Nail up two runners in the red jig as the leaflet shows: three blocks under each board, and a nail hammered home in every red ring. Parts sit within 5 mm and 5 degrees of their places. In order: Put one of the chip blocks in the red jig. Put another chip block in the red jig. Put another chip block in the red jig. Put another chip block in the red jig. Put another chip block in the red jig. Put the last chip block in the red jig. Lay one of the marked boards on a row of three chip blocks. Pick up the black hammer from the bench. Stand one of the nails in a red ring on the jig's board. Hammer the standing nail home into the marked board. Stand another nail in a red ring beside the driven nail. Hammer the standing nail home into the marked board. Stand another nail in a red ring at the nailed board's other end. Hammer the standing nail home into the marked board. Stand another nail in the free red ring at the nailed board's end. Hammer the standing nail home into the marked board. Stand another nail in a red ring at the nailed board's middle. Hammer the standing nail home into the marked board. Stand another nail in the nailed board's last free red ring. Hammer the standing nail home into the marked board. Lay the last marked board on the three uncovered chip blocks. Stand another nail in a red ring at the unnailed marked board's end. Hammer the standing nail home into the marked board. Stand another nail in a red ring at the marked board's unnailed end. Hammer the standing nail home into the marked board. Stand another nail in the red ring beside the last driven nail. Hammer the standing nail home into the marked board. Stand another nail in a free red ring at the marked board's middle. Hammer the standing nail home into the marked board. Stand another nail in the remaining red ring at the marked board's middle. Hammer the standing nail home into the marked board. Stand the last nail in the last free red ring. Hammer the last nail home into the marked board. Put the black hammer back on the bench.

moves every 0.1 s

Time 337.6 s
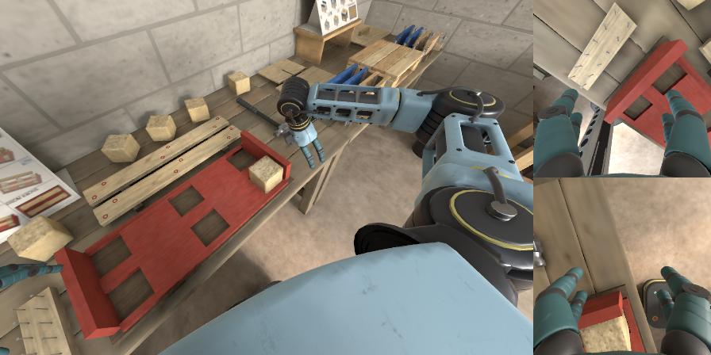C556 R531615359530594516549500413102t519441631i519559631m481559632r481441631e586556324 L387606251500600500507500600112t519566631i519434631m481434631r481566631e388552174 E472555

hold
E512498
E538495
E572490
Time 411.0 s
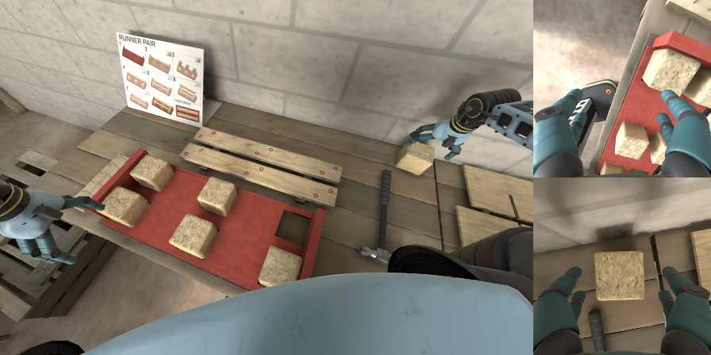C558 R639623365517594530586500450106t519439631i519561631m481561631r481439631e622551276 L395605282500600500502500600103t519559631i519441631m481441631r481559631e376547207 E487557

R497517503500497500500
R498525503
R499529501
R500531499
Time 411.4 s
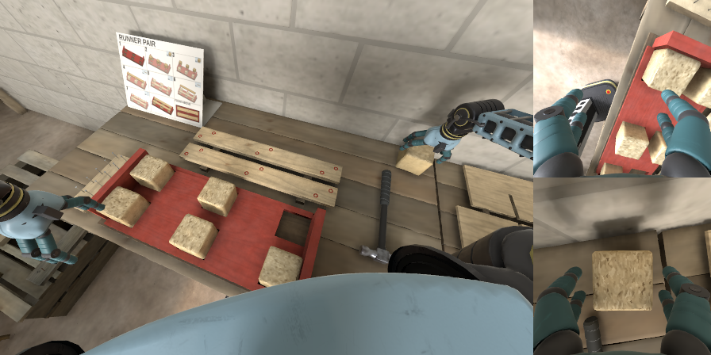C558 R638632367516594530588500452106t519439631i519561631m481561631r481439631e620552279 L395605282500600500502500600103t519559631i519441631m481441631r481559631e376547207 E487557

R500530498
R500520498
hold
hold
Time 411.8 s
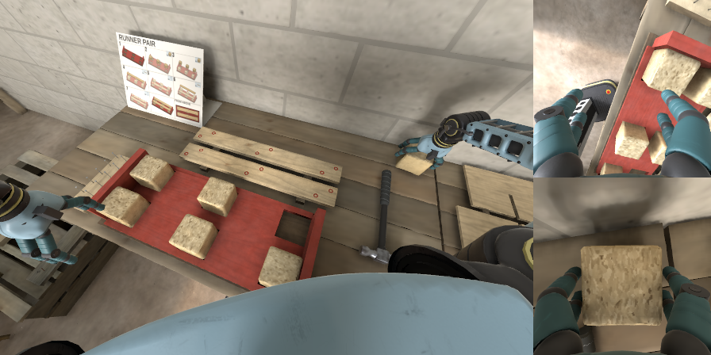C558 R638639366516594530588500452106t519439631i519561631m481561631r481439631e619554282 L395605282500600500502500600103t519559631i519441631m481441631r481559631e376547207 E487557

R499499499t500504500i500495500m500495500r500505500
hold
Rt500504500i500495500m500495500r500505500
Rt500504500i500496500m500495500r500505500
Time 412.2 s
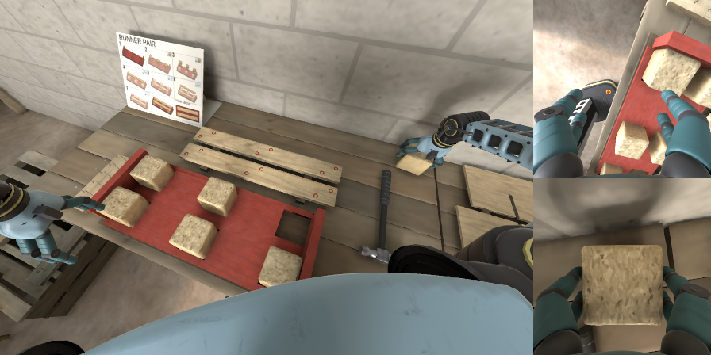C558 R638639366516594530588500452096t519444632i519556631m481556631r481444631e619554282 L395605282500600500502500600103t519559631i519441631m481441631r481559631e376547207 E487557

Rt500504500i500496500m500495500r500505500
Rt500504500i500496500m500495500r500505500
Rt500504500i500496500m500495500r500505500
Rt500504500i500496500m500501500r500505500
Rt500504500i500492501m500491501r500508501
Rt500515500i500475500m500473500r500525500
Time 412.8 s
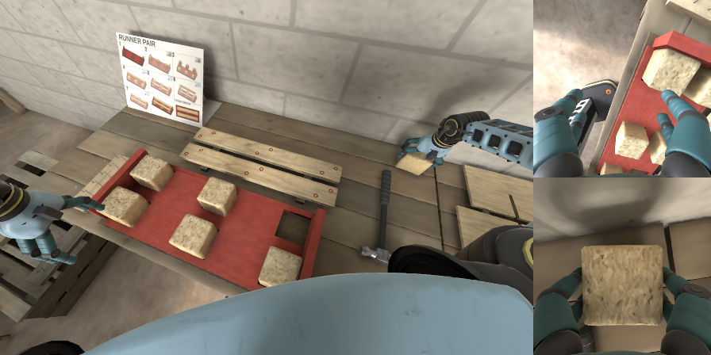C558 R638639366516594530588500452086t519449631i519552631m481552631r481449631e619554282 L395605282500600500502500600103t519559631i519441631m481441631r481559631e376547207 E487557

Rt500526499i500458496m500456495r500541495
Rt500529498i500454493m500453492r500546492
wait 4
R498498499
hold
hold
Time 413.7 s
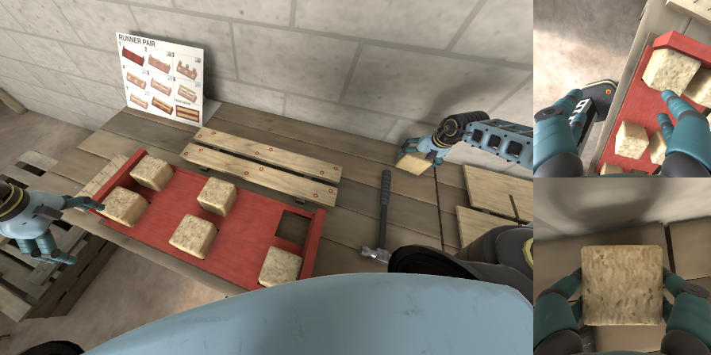C558 R638639366516594530588500452083t519450631i519550631m481550631r481450631e619554282 L395605282500600500502500600103t519559631i519441631m481441631r481559631e375547207 E487557

hold
R499488499
R499477499
R500458499
R499443498
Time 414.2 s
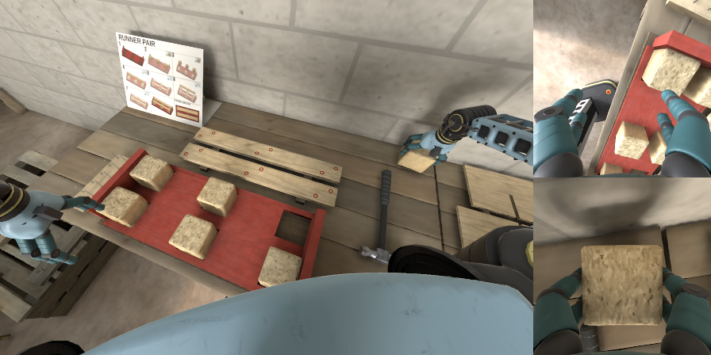C558 R638633366516594530588500452083t519450631i519550631m481550631r481450631e620552279 L395605281500600500502500600103t519559631i519441631m481441631r481559631e375547207 E487557

R498434498
R495434497500501500500
R484447492500505500500
R471462485500510500500
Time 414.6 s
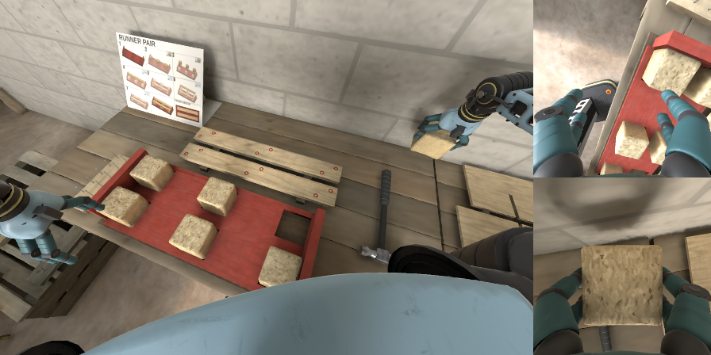C558 R636612365517594530587500451083t519450631i519550631m481550631r481450631e622549273 L395605282500600500502500600103t519559631i519441631m481441631r481559631e375547207 E487557

R455480477500515500500
R445490472500518500500
R440496469499519500500
R438498468499520501500
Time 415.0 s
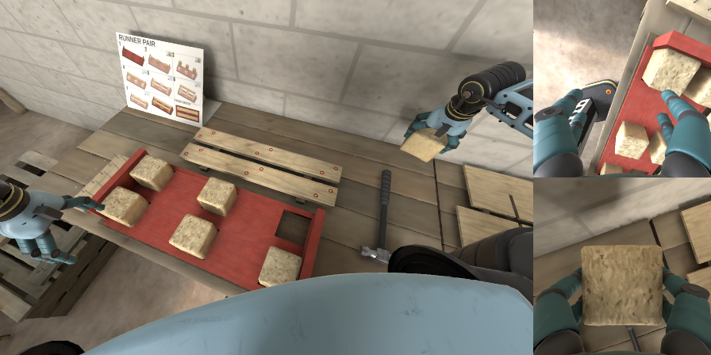C558 R620607357523594526575500434083t519450631i519550631m481550631r481450631e624548268 L395605282500600500502500600103t519559631i519441631m481441631r481559631e375547207 E487557

R438499468499520501500
R438499467500520501500
R438499468500520500500
R438499467499520501500
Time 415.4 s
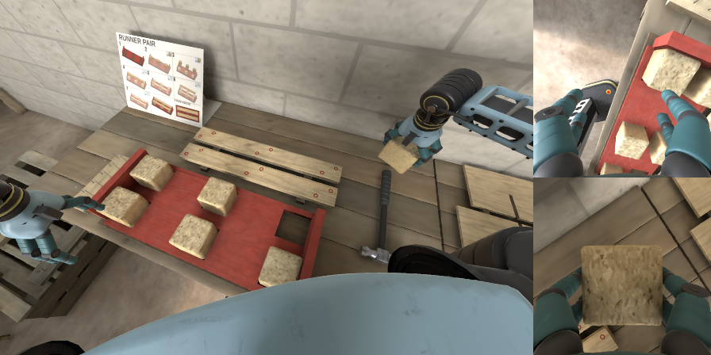C558 R599607345528594520557500418083t519450631i519550631m481550631r481450631e624548269 L395605282500600500502500600103t519559631i519441631m481441631r481559631e376547207 E487557

R439499468499520501500
R439499468499520501500
R439500468499520500500e485502538 Le500501500
R438500467499520500500e480502544
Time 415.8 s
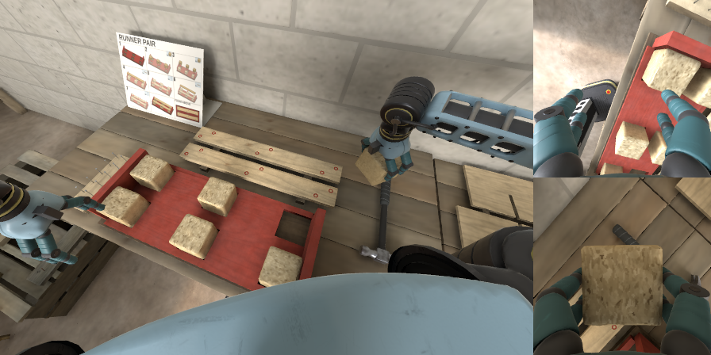C558 R581607335531594514539501408083t519450631i519550631m481550631r481450631e620550279 L395605282500600500502500600103t519559631i519441631m481441631r481559631e376547207 E487557

R439499468499520500500e476500547
R439499467499520500500e471500548
R440499468499520500500
R439499467499519500500
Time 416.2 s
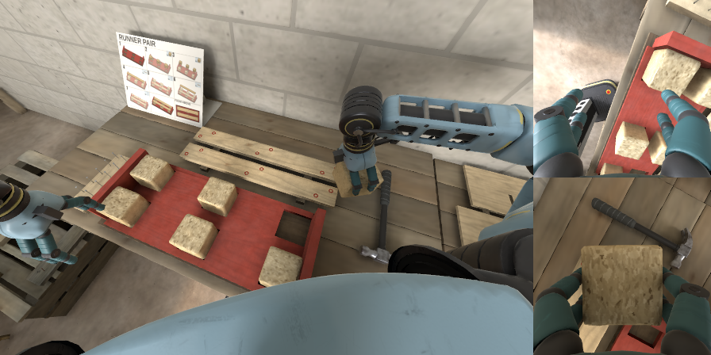C558 R557607323534594505512500401083t519450631i519550631m481550631r481450631e610550295 L395605282500600500502500600103t519559631i519441631m481441631r481559631e376548207 E487557

R439499467499519501500
R439499467499520501500e450495543
R439499467500520501500e445485539 Le501500501
R440500468500520500500e442486535
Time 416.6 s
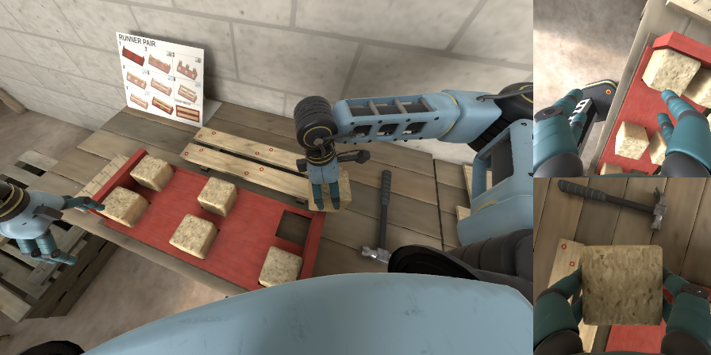C558 R536607311534594497489500401083t519450631i519550631m481550631r481450631e593549310 L395605281500600500502500600103t519559631i519441631m481441631r481559631e376548207 E487557

R444502469499519500500e444494527 Le500497501
R450508472499517501500e449503519
R465521479499512501500
R481535486500508501500
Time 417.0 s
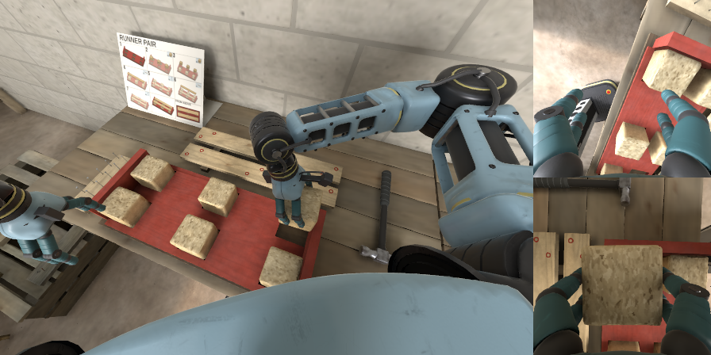C558 R519610302533594490469501405083t519450631i519550631m481550631r481450631e576549318 L395606281500600500502500600103t519559631i519441631m481441631r481559631e376548207 E487557

R495546492
R502549495
R503535497
R502517497
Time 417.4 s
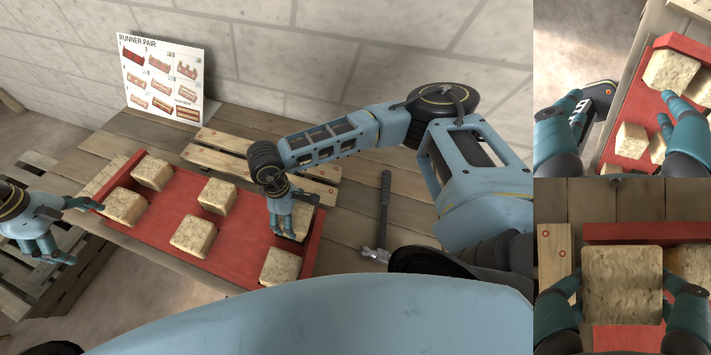C558 R517625300533594488465500406083t519450631i519550631m481550631r481450631e573556319 L395606281500600500502500600103t519559631i519441631m481441631r481559631e376548207 E487557

hold
hold
hold
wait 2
R502499500
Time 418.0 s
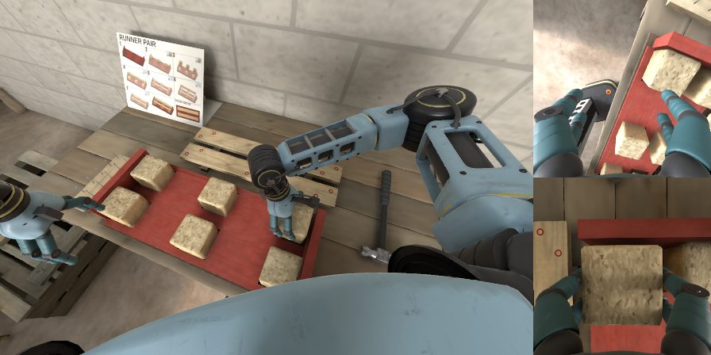C558 R517627299532594488465500406083t519450631i519550631m481550631r481450631e573557318 L395606281500600500502500600103t519559631i519441631m481441631r481559631e376548207 E487557

R502500500
hold
hold
hold
R501498499
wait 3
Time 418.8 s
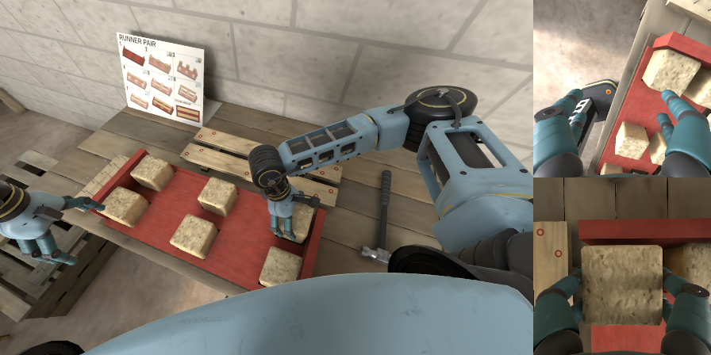C558 R518628300532594488465500406083t519450631i519550631m481550631r481450631e573557318 L395606281500600500502500600103t519559631i519441631m481441631r481559631e376548207 E487557

hold
R503502499
R505505499
R507509498
R508511498
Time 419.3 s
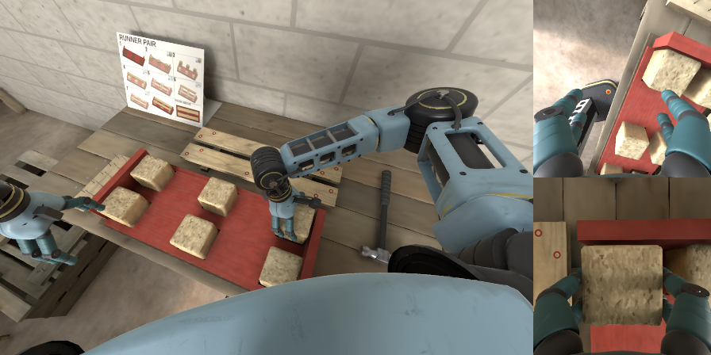C558 R519629300532594488465500406083t519450631i519550631m481550631r481450631e574558318 L395606281500600500502500600103t519559631i519441631m481441631r481559631e376548207 E487557

R506512498
R503512499
R501507499
hold
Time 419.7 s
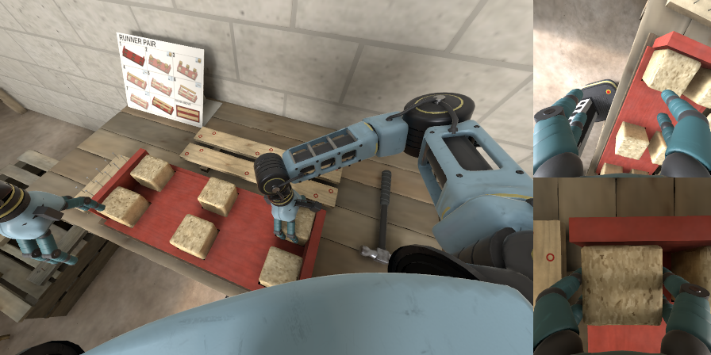C558 R520634299532594488465500406083t519450631i519550631m481550631r481450631e574560318 L395606281500600500502500600103t519559631i519441631m481441631r481559631e376548207 E487557

hold
R501499499
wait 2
R501501500
R500503500t500522500i500466497m500465497r500535497
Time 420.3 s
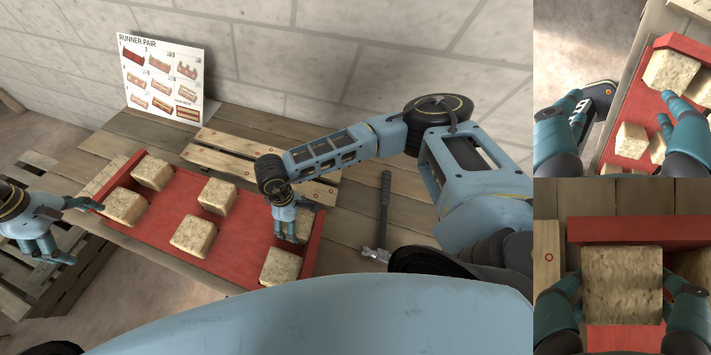C558 R520634299532594488465500406083t519450631i519550631m481550631r481450631e575560318 L395606281500600500502500600103t519559631i519441631m481441631r481559631e376548207 E487557

Rt500507501i500488501m500488501r500512501
R500501499t500499500i500501500m500501500r500499500
Rt500497500i500503500m500503500r500497500
Rt500496500i500505500m500505500r500496500
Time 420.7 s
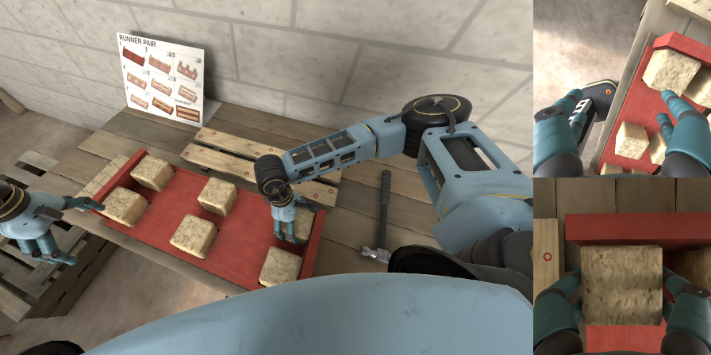C558 R520635300532594488466500406089t519447631i519553631m481553631r481447631e574560318 L395606282500600500502500600103t519559631i519441631m481441631r481559631e376548207 E487557

Rt500492500i500509500m500508500r500492500
Ri500506500m500506500
Rt500497500m500503500r500496500
R502497499
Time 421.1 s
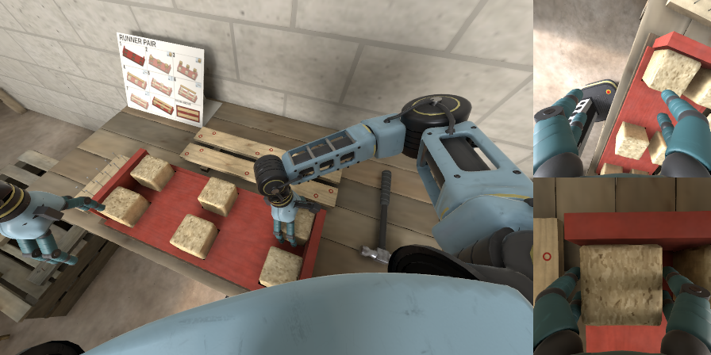C558 R520635299532594488465500406103t519440631i519559631m481559631r481440631e574560318 L395606282500600500502500600103t519559631i519441631m481441631r481559631e376548207 E487557

R501486500
R501473500
R501464500
R501461499
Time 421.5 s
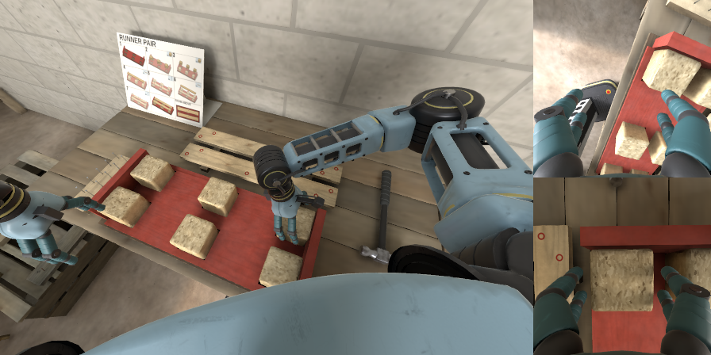C558 R520626300532594489465500406102t519441631i519559631m481559631r481440631e576557318 L395606282500600500502500600103t519559631i519441631m481441631r481559631e376548207 E487557

R501460499499500500500
R501462499
R501473500
hold
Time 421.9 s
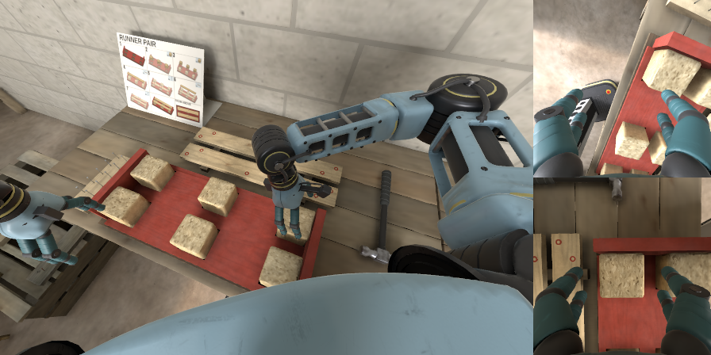C558 R520614300531594488466500406102t519441631i519559631m481559631r481440631e577552318 L395606282500600500502500600103t519559631i519441631m481441631r481559631e376548207 E487557

hold
hold
hold
B499504500
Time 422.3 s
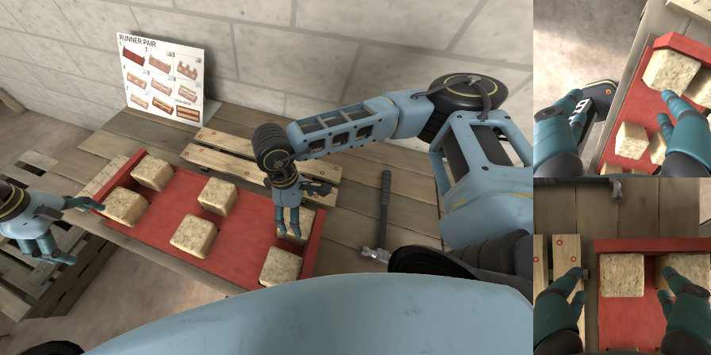C558 R520614300532594488465499406102t519441631i519559631m481559631r481440631e577551318 L395606282500600500502500600103t519559631i519441631m481441631r481559631e376548207 E487557

B497515500
B493529499
B490541499
B489547499
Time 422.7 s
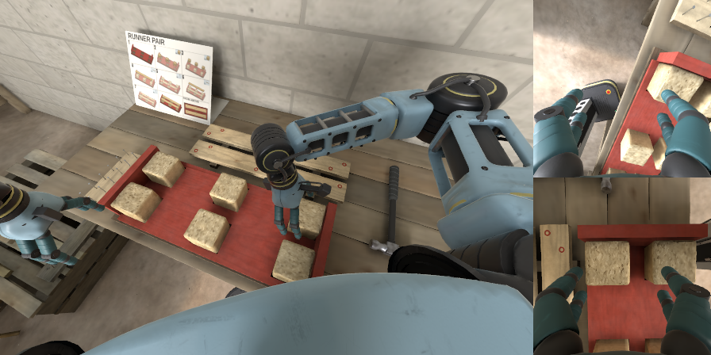C558 R519614299532594488466499406102t519441631i519559631m481559631r481440631e578551319 L395605281500600500502500600103t519559631i519441631m481441631r481559631e378548208 E487557

B489546499
B491537499
B495523499
hold
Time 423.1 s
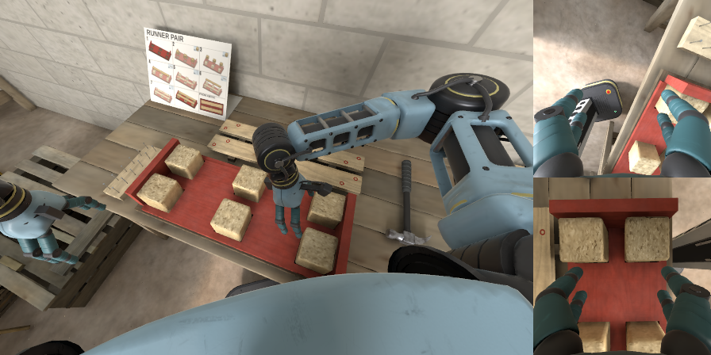C558 R521614300532594488465500406102t519441631i519559631m481559631r481440631e580551319 L396606282501600500502500600103t519559631i519441631m481441631r481559631e379548209 E487557

hold
hold
hold
hold
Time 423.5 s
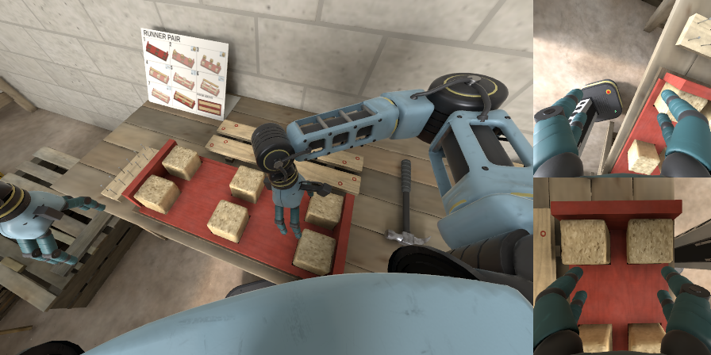C558 R520614299532594488466499406102t519441631i519559631m481559631r481440631e577551318 L395605281500600500502500600103t519559631i519441631m481441631r481559631e376548207 E487557

hold
hold
hold
R501500509501500502500t500504500i500497500m500496500r500504500
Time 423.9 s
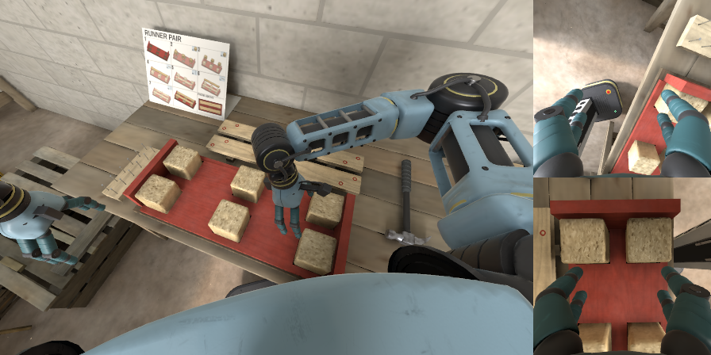C558 R520614300532594488465499406102t519441631i519559631m481559631r481440631e577551318 L395606282500600500502500600103t519559631i519441631m481441631r481559631e376548207 E487557

R499500520501500503500t500505500i500495500m500495500r500505500
R496500537502500506500t500505500m500495500r500505500
R495500552503500508500t500505500i500496500m500495500r500505500
R495500562504500510500i500496500m500496500r500504500
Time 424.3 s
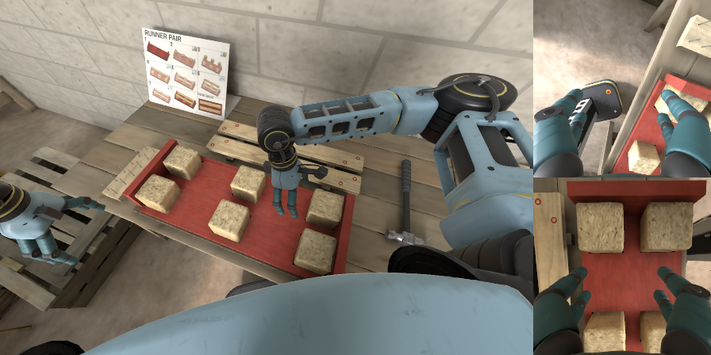C558 R518614314525596489465499406090t519448631i519554631m481553631r481447631e580551317 L395606282500600500502500600103t519559631i519441631m481441631r481559631e376548207 E487557

R495500566505500510500i500496501m500496501r500505501
R495500566505500510500t500510501i500484501m500484501r500516501
R494500566506499510500t500503500i500496500m500495500r500505500
R494499566506499511500t500498500i500502499m500503499r500497499
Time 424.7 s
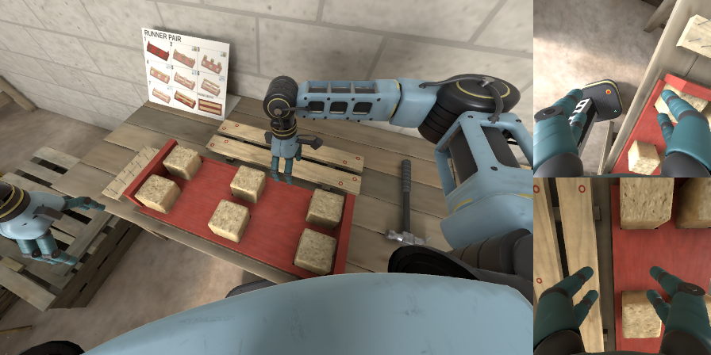C558 R515615337514599493466498406075t519454632i519545632m481544632r481456632e580551317 L395606281500600500502500600103t519559631i519441631m481441631r481559631e376548207 E487557

R494500565506500511500
R495504561505500510500
R495511553505500508500
R497524538504500506500m500501500
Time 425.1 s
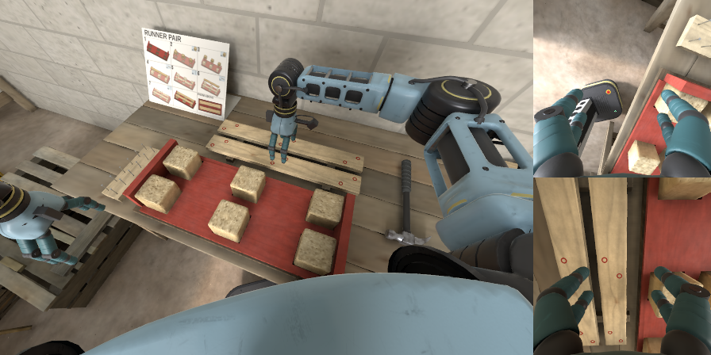C558 R512617357503600497466498406085t519449631i519550631m481550631r481450631e576553318 L395606281500600500502500600103t519559631i519441631m481441631r481559631e376548207 E487557

R498536523504500504500e489513502
R500546511
R500549503
R501536500
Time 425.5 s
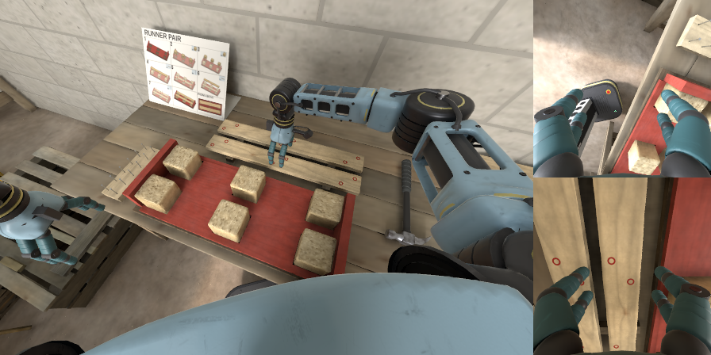C558 R512632362501600499466499406085t519449631i519551631m481551631r481450631e572558318 L395605281500600500502500600103t519559631i519441631m481441631r481559631e376548207 E487557

hold
hold
R500500498
hold
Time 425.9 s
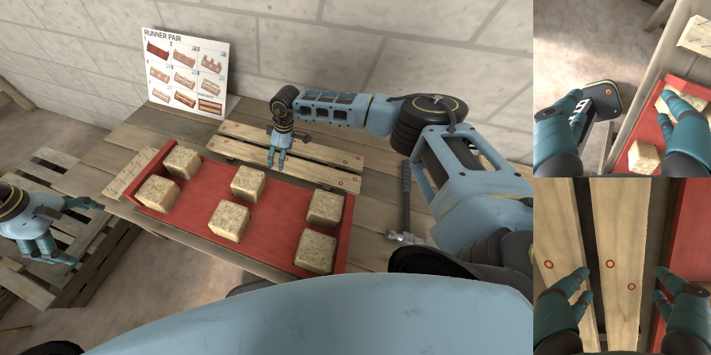C558 R512635362500600500466500406085t519449631i519551631m481551631r481450631e572560318 L395605281500600500502500600103t519559631i519441631m481441631r481559631e376548207 E487557

R500501499
R500505500
R500510500
R500515500
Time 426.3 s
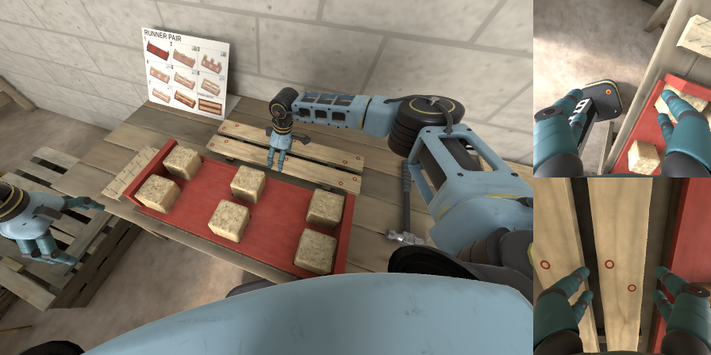C558 R511637362500600500466500406085t519449631i519551631m481551631r481450631e571561318 L395605281500600500502500600103t519559631i519441631m481441631r481559631e376548207 E487557

R500519500
R500520500
R500519499
R501513499500500501500
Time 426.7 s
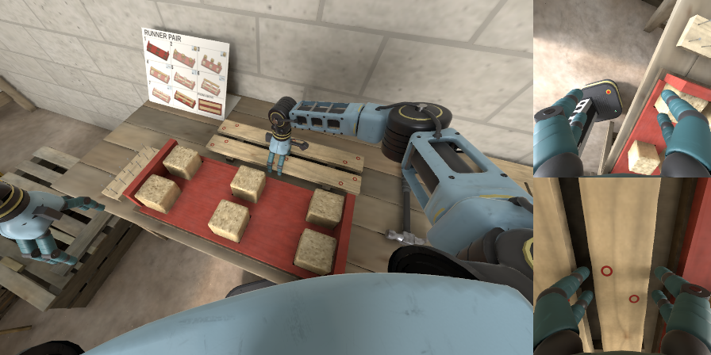C558 R511644362500600500466500406085t519449631i519551631m481551631r481450631e569564318 L395605281500600500502500600103t519559631i519441631m481441631r481559631e376548207 E487557

R501506499
hold
Rt500504500i500495500m500495500r500506500
hold
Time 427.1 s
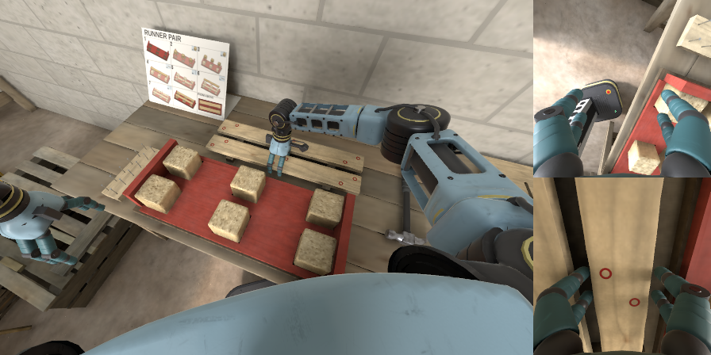C558 R511645362500600500466500406081t519451631i519549631m481549631r481452631e569565318 L395605281500600500502500600103t519559631i519441631m481441631r481559631e376548207 E487557

Rm500495500
Rt500504500i500495500m500495500r500506500
Ri500495500m500495500r500501500
Rt500504500i500495500m500495500
Rt500499500i500499500m500499500r500502500
Rt500510499i500484499m500483499r500519499
